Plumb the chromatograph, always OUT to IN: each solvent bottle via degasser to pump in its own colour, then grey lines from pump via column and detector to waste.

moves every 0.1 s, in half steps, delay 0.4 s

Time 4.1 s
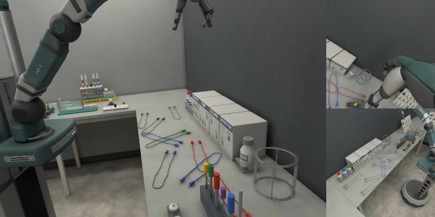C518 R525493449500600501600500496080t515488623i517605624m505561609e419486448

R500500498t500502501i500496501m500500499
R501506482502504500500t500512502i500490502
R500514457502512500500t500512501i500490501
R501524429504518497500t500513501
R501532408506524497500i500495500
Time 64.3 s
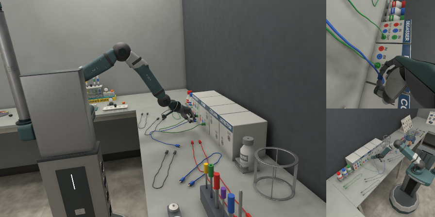C518 R537625568560571462553500585002t518534606i518557609m507545562e443513549

B506500500
B517500499
Rt499511494i503487491 B530500499
B541500499
B550500499
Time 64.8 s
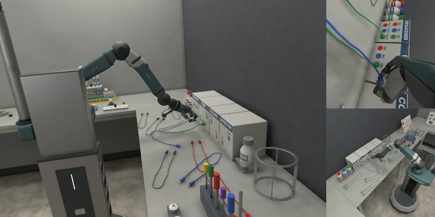C518 R537624568560571462553500585002t517534606i518557609m507545562e443513550

B558500498
Rt499511495i503486491 B564500498
B568500498
B568500498
B566500497
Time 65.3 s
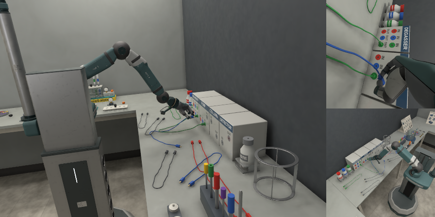C518 R534624586560571462553500585002t516534606i518557609m507545562e439513571

B563500497
B557500498
B548500499
B538500499
B527500499
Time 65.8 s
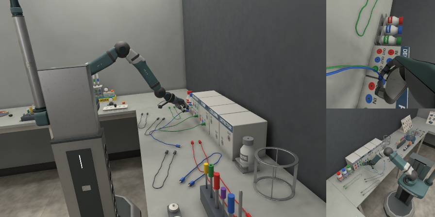C518 R529624620559571462554500584002t513534606i519557609m507545562e434513604

B515500499
hold
hold
hold
hold
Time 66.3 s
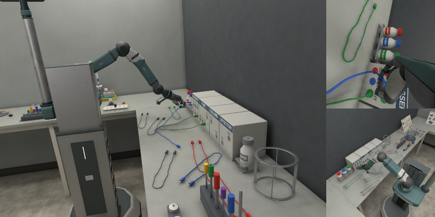C518 R526625640559571461555500584002t513534606i519557609m507545562e432513622

hold
hold
hold
R500504498493496503500
R501508496485490507500
